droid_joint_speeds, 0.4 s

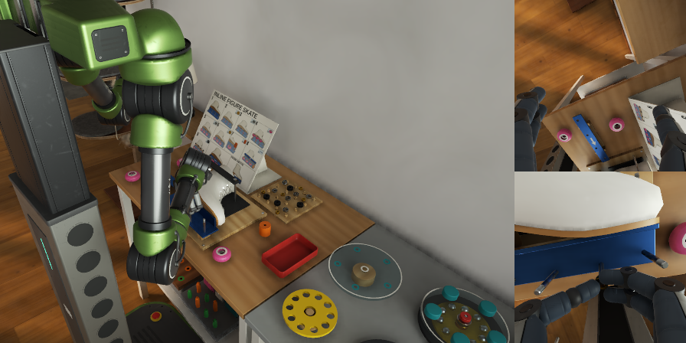R joints -36 -27 132 28 -76 135, 259 -32 97, 0 0 -100, -17 -99 0, 1, tips 0 -9 129, 12 7 130, -12 10 131. L joints 42 31 91 41 -106 121, 535 540 242, 0 -1 -100, 82 -57 0, 126, tips 0 75 145, 12 -74 147, -12 -74 147. Torso joints 679. Base. Camera -333 -908 960, 60 57 -56, 71 -71 3

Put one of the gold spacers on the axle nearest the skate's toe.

[0.01, -0.02, -0.23, 0.04, 0.22, -0.14, 1.00, 0.000, 0.000, 0.000, 0.000, 0.000, 0.000, 0.000, 0.000, 0.000, 0.00, 0.00, 0.00, 0.00, 0.00, 0.00, 0.00, 0.000, 0.000, 0.000, 0.000, 0.000, 0.000, 0.000, 0.000, 0.000, 0.000, 0.000, 0.000, 0.000]
